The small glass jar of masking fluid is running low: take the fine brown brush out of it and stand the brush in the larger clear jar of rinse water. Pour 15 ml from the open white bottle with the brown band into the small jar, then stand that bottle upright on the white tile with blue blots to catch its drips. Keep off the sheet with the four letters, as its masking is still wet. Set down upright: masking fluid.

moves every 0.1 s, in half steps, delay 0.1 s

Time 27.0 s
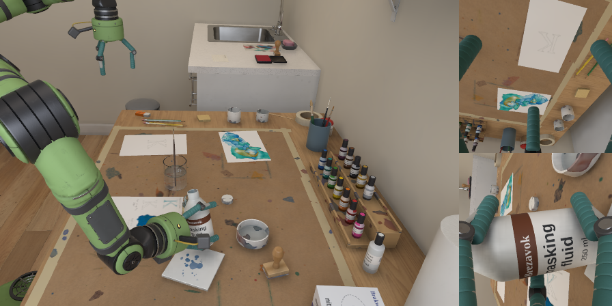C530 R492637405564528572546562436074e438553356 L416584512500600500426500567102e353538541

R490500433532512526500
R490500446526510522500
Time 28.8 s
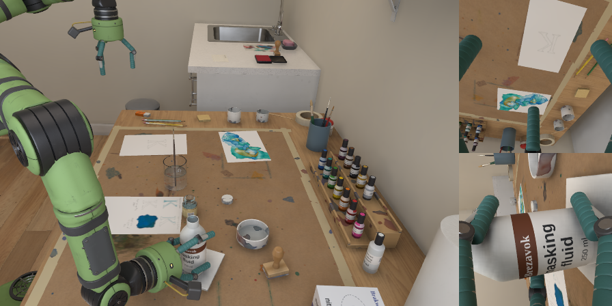C530 R490642392565523572529580448075e441560358 L416584512500600500426500567102e353538541

R500500500501500502511
R502498499501500502519
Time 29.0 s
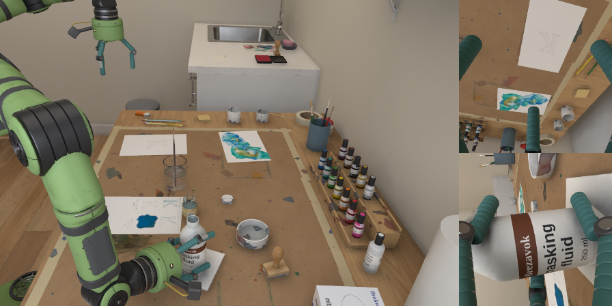C530 R490642392565524572529580448075e441560358 L416584512500600500426500567102e353538541

R504494498500500500500
R502492495
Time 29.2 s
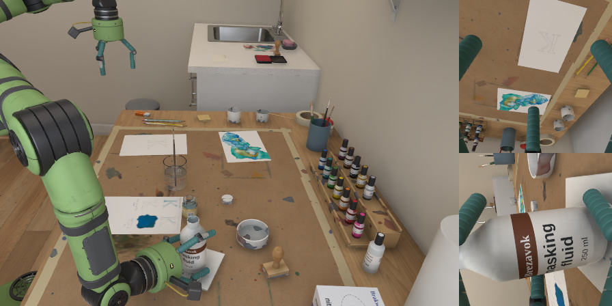C530 R490642392565524572528581448094e441560358 L416584512500600500426500567102e353538541

R489490485
R475488471
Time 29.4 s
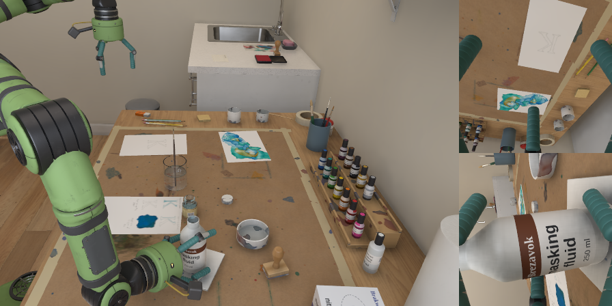C530 R490642392565524572529580448094e441560358 L416584512500600500426500567102e353538541

R456478451
R444462437500500500506e477464481
